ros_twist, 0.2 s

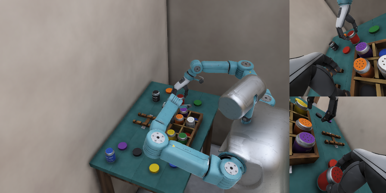R 595 -256 922, 0 0 -100, 67 74 0, 43, tips 15 17 124, 22 76 125, 4 75 125. L 537 -27 959, 0 1 -100, -80 60 0, 56, tips 15 -11 124, 22 -82 126, 4 -82 125. Base. Camera -55 914 2004, 49 -61 -62, -82 -57 -8

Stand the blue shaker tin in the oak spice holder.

right_twist: {linear: {x: -0.029, y: 0.041, z: 0.183}, angular: {x: 0.00, y: 0.00, z: 0.00}}
right_gripper: {position: 0.029}
right_thumb: {thumb_x: 0.000, thumb_y: 0.000, thumb_z: 0.000}
right_index: {index_x: 0.000, index_y: 0.000, index_z: 0.000}
right_middle: {middle_x: 0.000, middle_y: 0.000, middle_z: 0.000}
left_twist: {linear: {x: 0.097, y: 0.207, z: -0.001}, angular: {x: -0.01, y: -0.01, z: -0.03}}
left_gripper: {position: 0.057}
left_thumb: {thumb_x: 0.000, thumb_y: 0.000, thumb_z: 0.000}
left_index: {index_x: 0.000, index_y: 0.000, index_z: 0.000}
left_middle: {middle_x: 0.000, middle_y: 0.000, middle_z: 0.000}
cmd_vel: {linear: {x: 0.000, y: 0.000}, angular: {z: 0.00}}
